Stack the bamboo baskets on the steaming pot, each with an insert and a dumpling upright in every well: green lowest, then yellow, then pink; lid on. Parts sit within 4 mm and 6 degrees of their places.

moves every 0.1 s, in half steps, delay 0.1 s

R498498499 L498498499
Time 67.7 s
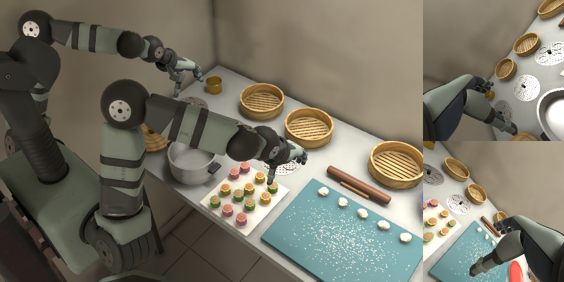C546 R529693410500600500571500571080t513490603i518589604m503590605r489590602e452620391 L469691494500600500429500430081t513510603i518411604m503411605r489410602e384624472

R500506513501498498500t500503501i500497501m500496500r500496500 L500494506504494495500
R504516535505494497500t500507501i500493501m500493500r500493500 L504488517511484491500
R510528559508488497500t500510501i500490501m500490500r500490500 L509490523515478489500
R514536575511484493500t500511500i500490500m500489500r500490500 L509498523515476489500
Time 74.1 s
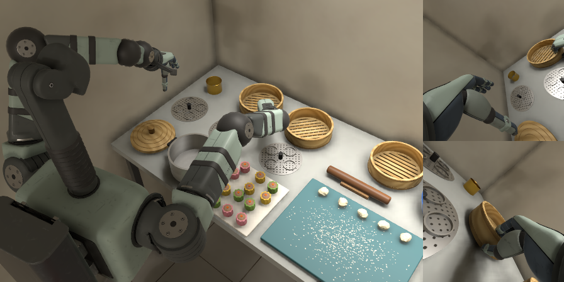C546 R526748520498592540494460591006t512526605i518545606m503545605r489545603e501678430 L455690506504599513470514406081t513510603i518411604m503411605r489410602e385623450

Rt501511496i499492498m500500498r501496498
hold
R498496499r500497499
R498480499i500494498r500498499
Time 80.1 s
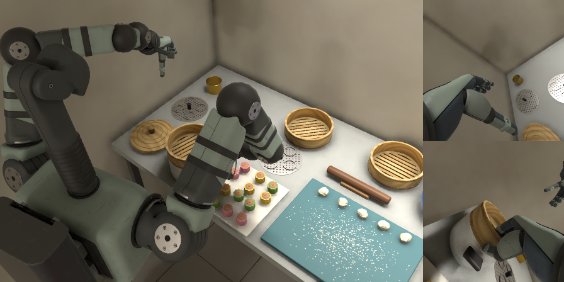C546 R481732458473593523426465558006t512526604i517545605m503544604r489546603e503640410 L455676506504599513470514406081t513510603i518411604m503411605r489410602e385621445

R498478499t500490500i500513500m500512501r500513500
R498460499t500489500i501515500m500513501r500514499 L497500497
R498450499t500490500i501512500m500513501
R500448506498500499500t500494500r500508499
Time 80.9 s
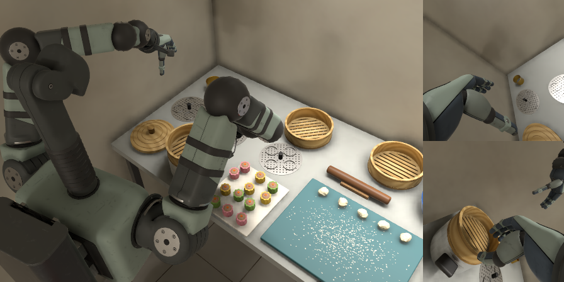C546 R483717465477595520426470560043t512511604i518566605m503566605r489567602e497632405 L455675506504599514470514406081t513510603i518411604m503411605r489410602e385620445

R527520597489508488500
R526534593488508487500
R524546589488508487500
R523554583490506487500
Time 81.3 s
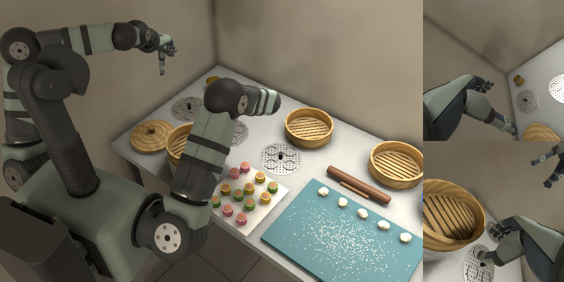C546 R489721485487598511427483566042t513512604i518566605m503567605r489567602e497641415 L455675506504599513470514406081t513510603i518411604m503411605r489410602e385620445

R521564576490506487500
R520568569490508487500
R515560553491506489500
R510544535494504492500
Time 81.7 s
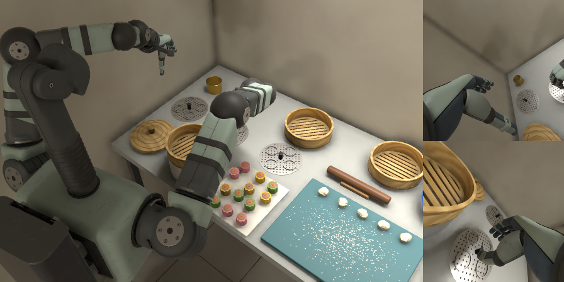C546 R495734502497600503430496571042t513512604i518566605m503567605r489567602e499660426 L455675506504599513470514406081t513510603i518411604m503411605r489410602e385620445

R504522517
hold
hold
hold
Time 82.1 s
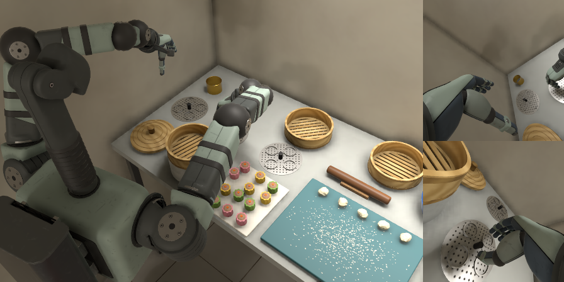C546 R496741508500600499431500572042t513512604i518566605m503567605r489567602e499670429 L455675506504599513470514406081t513510603i518411604m503411605r489410602e384620445

hold
R497518500t500502500i500498500m500498500r500499500
R497534503t500505500i500495500m500495500r500495500
R497540500t500505500m500495500
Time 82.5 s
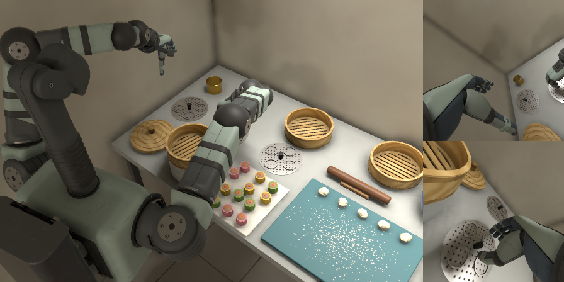C546 R496742508500600500431500572041t513512604i518566605m503566605r489567602e499671429 L455675506504599513470514406081t513510603i518411604m503411605r489410602e385620445

R498534499501500498500t500504500i500495500m500495500r500495500
R498520496t500504500i500495500m500495500r500495500
R498504496i500495500m500495500r500496500
Rt500503500i500495500m500495500r500496500
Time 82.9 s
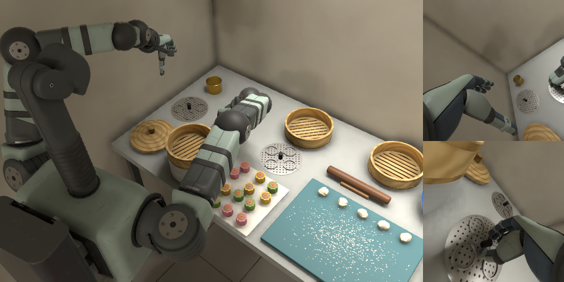C546 R496749508500600500431500572030t513517604i518560605m503560605r489561602e499676430 L455675506504599513470514406081t513510603i518411604m503411605r489410602e385620445

R498498499t500504500i500495500m500495500r500496500
Ri500495500m500495500r500496500
Rt499504500i500495500m500495500r500496500
Rt499504500i500495500m500495500r500496500
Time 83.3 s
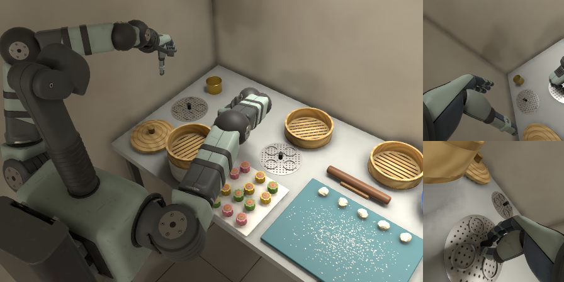C546 R496749508501600500431500572020t513521604i518554605m503554605r489556602e499676430 L455675506504599513470514406081t513510603i518411604m503411605r489410602e384620445

Rt500504500i500495500m500495500r500496500
Rt500504500i500494500m500495500r500496500
Rt500502500i500494500m500495500r500496500
Rt500499500i500499500m500494500r500496500
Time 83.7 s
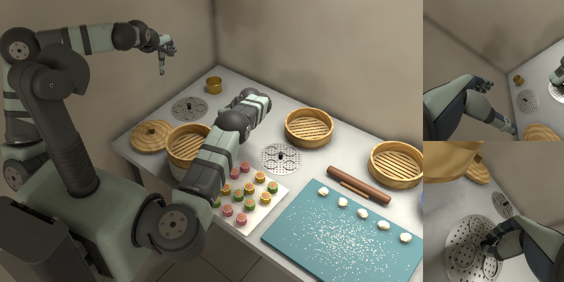C546 R496749508501600500431500572011t513525605i518549606m503548606r489551602e499676430 L455675506504599513470514406081t513510603i518411604m503411605r489410602e385620445

Rt500504499i500497498m500499499r500494500
Rt501510498i500495498r500492500
Rt501509498i500496499
Rm500499499
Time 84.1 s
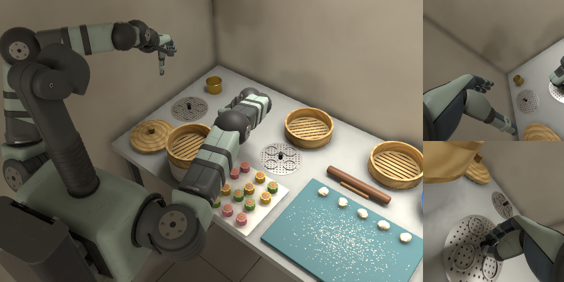C546 R496749508501600500431500572009t512525605i518547606m503546605r489545602e499676430 L455675506504599513470514406081t513510603i518411604m503411605r489410602e385620445

R498496496i499495498
R498480496i499494498
R500456497500502500500
R498428499500506500500
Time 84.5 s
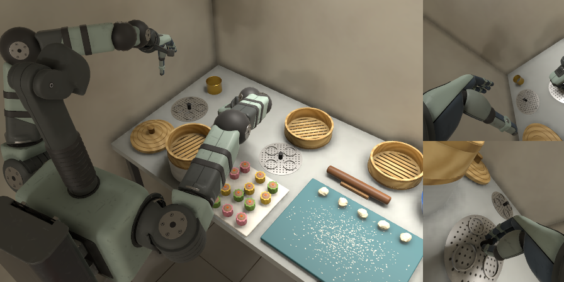C546 R496748508501600500431500572008t512526604i518547606m503546605r489541602e499675430 L455675506504599513470514406081t513510603i518411604m503411605r489410602e385620445

R497410497500508500500m500498499
R497396495500508500500t501508498i499493498
R494394492500508500500m500497499
R483402480500508500500
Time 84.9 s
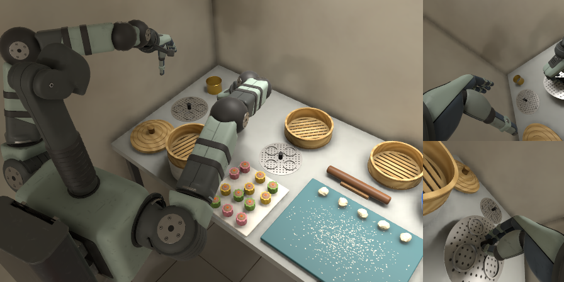C546 R496730508501600500435500576008t512526604i518547606m503546605r489541602e498662427 L455675506504599513470514406081t513510603i518411604m503411605r489410602e384620445

R467416464500508500500i500493497
R450436444500508500500m501498499
R438456428500508500500
R430476419500510500500
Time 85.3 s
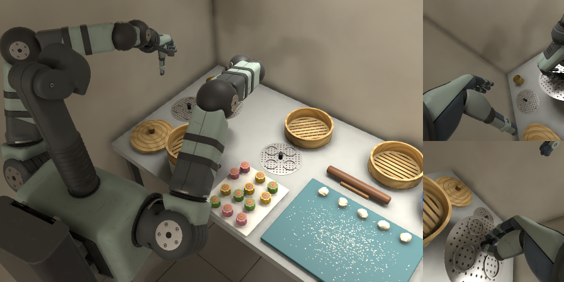C546 R490712501500600500439500580008t512526605i518547606m503546605r489541602e490643420 L455675506504599513470514406081t513510603i518411604m503411605r489410602e384620445

R430494416500510500500
R436512418499510502500e454448450
R440522425497508500500e485460450
R454524443498506499500e499474465
